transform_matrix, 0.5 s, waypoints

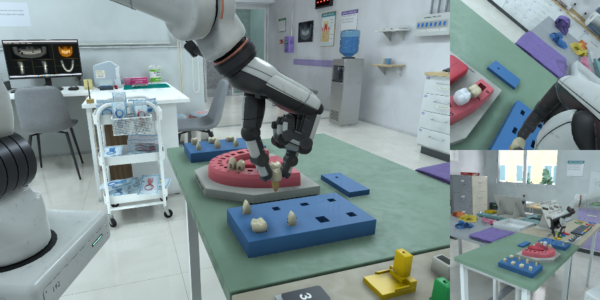R 591 14 103, 1 0 -100, 91 42 1, 4, tips 21 47 176, 22 82 178, 9 62 92, -14 59 81, -31 59 74. Base. Camera 571 -543 301, -12 95 -28, 99 12 -2
matrix: -0.421 0.907 0.007 0.591 0.907 0.421 -0.001 0.014 -0.004 0.006 -1.000 0.103; gripper: 0.004; thumb: 0.021 0.047 0.176; index: 0.022 0.082 0.178; middle: 0.009 0.062 0.092; ring: -0.014 0.059 0.081; little: -0.031 0.059 0.074
base: 0.000 0.000 0.000

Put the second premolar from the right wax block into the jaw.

matrix: -0.944 0.331 0.001 0.554 0.331 0.944 0.001 0.111 -0.001 0.002 -1.000 0.129; gripper: 0.000; thumb: 0.023 0.064 0.171; index: 0.025 0.066 0.172; middle: 0.009 0.064 0.090; ring: -0.014 0.060 0.079; little: -0.030 0.059 0.072
